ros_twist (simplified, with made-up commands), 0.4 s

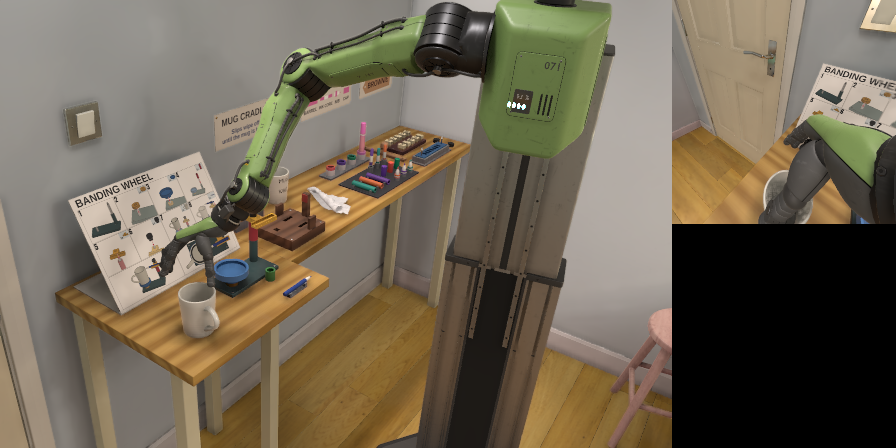R 265 -617 152, 41 3 -91, 3 -100 -2, 96, tips 15 -12 123, 21 101 126, 4 105 125, -13 106 122. Base. Camera 1201 57 892, -83 -30 -47, -37 93 5

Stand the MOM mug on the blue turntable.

twist: {linear: {x: -0.027, y: -0.008, z: -0.018}, angular: {x: 0.21, y: 0.01, z: 0.66}}
gripper: {position: 0.096}
thumb: {thumb_x: 0.000, thumb_y: 0.000, thumb_z: 0.000}
index: {index_x: 0.000, index_y: 0.000, index_z: 0.000}
middle: {middle_x: 0.000, middle_y: 0.000, middle_z: 0.000}
ring: {ring_x: 0.000, ring_y: 0.000, ring_z: 0.000}
cmd_vel: {linear: {x: 0.000, y: 0.000}, angular: {z: 0.000}}
